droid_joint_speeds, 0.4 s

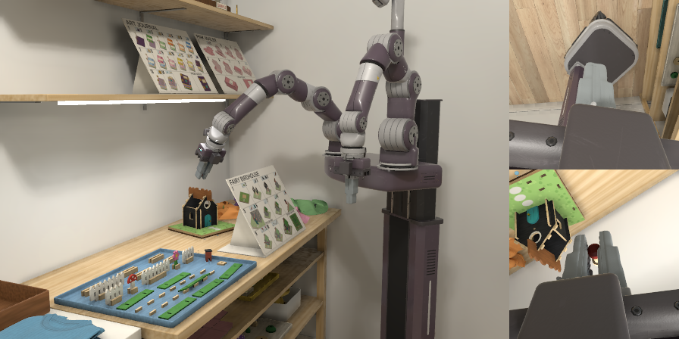R joints -7 44 11 73 -41 45 -73, 612 -227 269, 27 -44 -86, 94 32 13, 13. L joints 25 -9 44 114 1 30 3, 300 300 252, 0 0 -100, 48 -88 0, 0. Torso joints 804. Base. Camera 1087 1585 550, -35 -93 -14, -94 35 -1

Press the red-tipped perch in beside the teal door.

[0.34, -0.01, 0.13, 0.17, -0.18, -0.28, -0.39, 1.00, 0.00, 0.00, 0.00, 0.00, 0.00, 0.00, 0.00, 1.00, 0.000, 0.000, 0.000, 0.000]
